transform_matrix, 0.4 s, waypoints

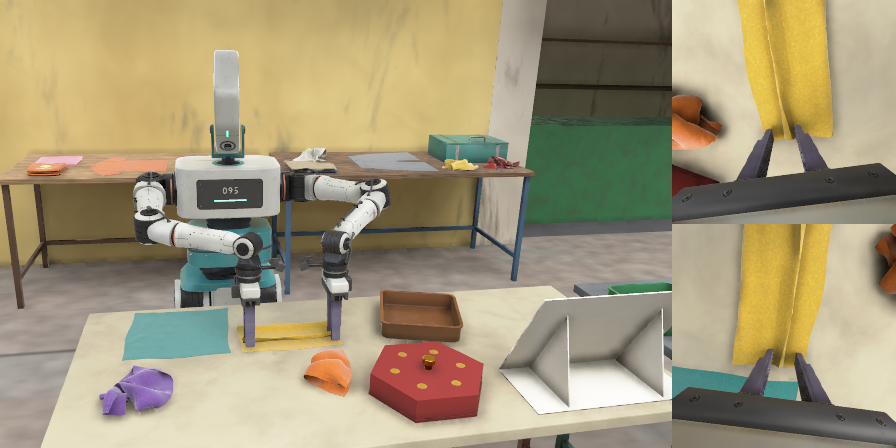R 540 19 819, 4 0 -100, 100 -1 4, 40. L 545 249 820, 5 0 -100, -100 1 -5, 40. Base. Camera 2008 -117 1606, -93 23 -30, 23 97 4
right matrix: 0.010 0.999 0.044 0.540 1.000 -0.010 -0.001 0.019 -0.001 0.044 -0.999 0.819; gripper: 0.040
left matrix: -0.015 -0.999 0.048 0.545 -1.000 0.015 0.002 0.249 -0.003 -0.048 -0.999 0.820; gripper: 0.040
base: 0.000 0.000 0.000

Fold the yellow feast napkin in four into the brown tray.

right matrix: 0.010 0.990 0.143 0.600 1.000 -0.010 -0.005 0.019 -0.003 0.143 -0.990 0.829
left matrix: -0.015 -0.988 0.153 0.605 -1.000 0.014 -0.005 0.248 0.003 -0.153 -0.988 0.830
